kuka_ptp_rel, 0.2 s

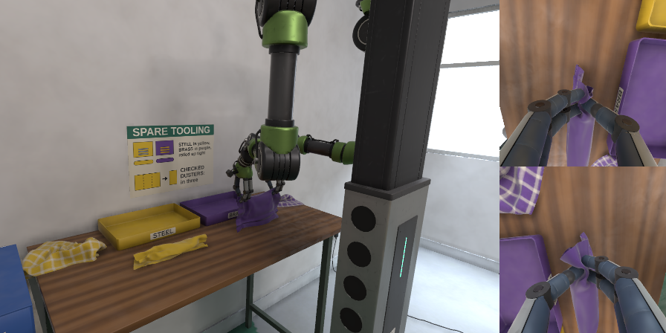R joints -13 -14 109 -10 -56 -164, 433 -153 974, 0 0 -100, -100 0 0, 0, tips 0 -6 146, 12 7 147, -12 8 148. L joints -34 -7 102 -24 -62 -141, 432 32 972, 0 0 -100, 100 0 0, 0, tips 0 6 146, 12 -6 147, -12 -6 147. Torso joints 839. Base. Camera -430 777 1344, 73 -66 -21, -66 -75 4

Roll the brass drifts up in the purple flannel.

R: PTP_REL {A1 -0.19, A2 -0.55, A3 -1.05, A4 -0.34, A5 1.53, A6 0.57}
L: PTP_REL {A1 -0.49, A2 -0.41, A3 -1.12, A4 -0.60, A5 1.19, A6 1.20}
